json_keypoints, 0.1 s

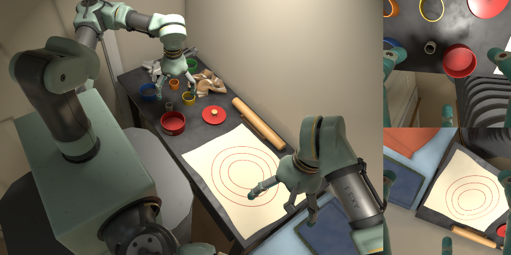R 387 -234 1092, 0 0 -100, 0 100 0, 142, tips 0 -82 147, 71 41 147, -71 41 147. L 393 296 1004, 0 0 -100, 59 -81 0, 121, tips 0 68 148, 59 -34 148, -59 -34 148. Base. Camera 32 -342 1732, 34 50 -80, 84 -55 2
{"right": {"points": [387.0, -233.9, 1211.6, 386.6, -314.7, 1091.4, 386.7, -152.6, 1091.7], "thumb": [0.0, -81.9, 146.7], "index": [70.7, 40.7, 146.7], "middle": [-70.7, 40.8, 146.7]}, "left": {"points": [392.8, 296.7, 1123.7, 434.3, 239.3, 1004.0, 351.2, 352.9, 1003.5], "thumb": [0.0, 68.1, 147.5], "index": [59.4, -34.1, 147.9], "middle": [-59.4, -34.1, 147.9]}, "base": [0.0, 0.0, 0.000]}

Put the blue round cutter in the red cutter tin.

{"right": {"points": [387.0, -233.7, 1211.7, 386.6, -314.7, 1091.6, 386.7, -152.6, 1091.8], "thumb": [0.0, -81.8, 146.7], "middle": [-70.7, 40.7, 146.8]}, "left": {"points": [379.5, 351.8, 1098.4, 422.2, 313.0, 978.1, 335.2, 390.8, 978.7], "thumb": [0.0, 55.1, 147.5], "index": [43.4, -25.1, 148.9], "middle": [-43.4, -25.1, 148.9]}}
